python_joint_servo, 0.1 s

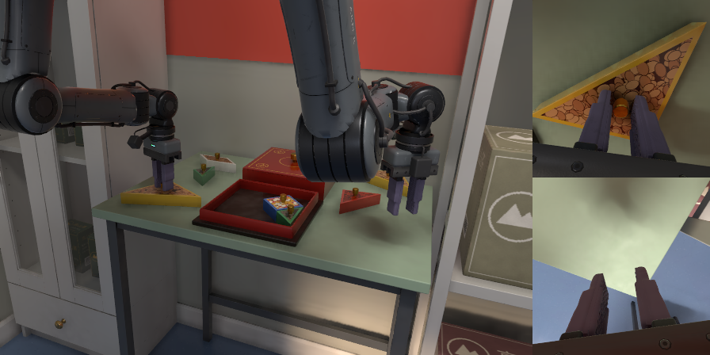R joints 11 7 -18 87 63 -101 81, 459 -249 934, 0 0 -100, 81 -59 0, 32. L joints -19 -6 19 106 -16 -86 -4, 301 321 867, 0 0 -100, 1 100 0, 24. Torso joints 617. Base. Camera -311 -529 1269, 72 60 -35, 65 -76 4
right.servo_j([0.190, 0.120, -0.322, 1.512, 1.095, -1.762, 1.411])
right.gripper.move(0.032)
left.servo_j([-0.329, -0.097, 0.323, 1.848, -0.274, -1.504, -0.072])
left.gripper.move(0.024)
torso.move(0.617)
base.move(0.000, 0.000, 0.000)

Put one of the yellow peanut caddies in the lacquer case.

left.servo_j([-0.330, -0.094, 0.319, 1.845, -0.272, -1.500, -0.069])
left.gripper.move(0.000)
